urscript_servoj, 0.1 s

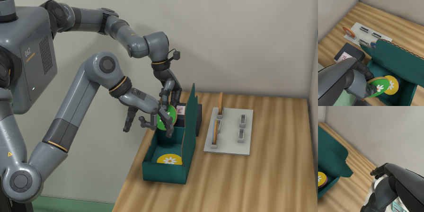R joints 23 37 -26 140 23 -108 51, 480 -147 1070, 0 0 -100, 100 0 0, 96, tips 17 -13 122, 29 106 123, 6 107 125, -13 40 67. L joints 30 66 -41 129 64 -81 126, 488 147 966, -11 -66 -74, -45 -63 63, 6, tips 16 -34 124, 24 -57 125, 6 -58 124, -14 -42 56. Torso joints 705. Base. Camera 727 -1244 1781, -17 85 -50, 99 16 -4
servoj([0.3984, 0.6527, -0.4611, 2.4390, 0.4017, -1.8780, 0.8949]) # right
rq_move(0) # right
set_thumb([0.017, -0.013, 0.122]) # right
set_index([0.029, 0.106, 0.123]) # right
set_middle([0.006, 0.107, 0.125]) # right
set_ring([-0.013, 0.040, 0.067]) # right
servoj([0.5239, 1.1542, -0.7097, 2.2556, 1.1168, -1.4210, 2.1922]) # left
rq_move(239) # left
set_thumb([0.016, -0.034, 0.124]) # left
set_index([0.024, -0.057, 0.125]) # left
set_middle([0.006, -0.058, 0.124]) # left
set_ring([-0.014, -0.042, 0.056]) # left
set_torso([0.705])
set_base([0.000, 0.000, 0.0000])

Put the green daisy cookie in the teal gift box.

servoj([0.3974, 0.6526, -0.4602, 2.4397, 0.4023, -1.8775, 0.8948]) # right
servoj([0.5699, 0.9978, -0.7956, 2.1790, 1.0511, -1.4540, 2.3467]) # left
rq_move(255) # left
set_thumb([0.018, -0.045, 0.121]) # left
set_index([0.023, -0.049, 0.123]) # left
set_middle([0.006, -0.054, 0.122]) # left
set_ring([-0.013, -0.042, 0.056]) # left
set_base([0.000, 0.000, 0.0004])
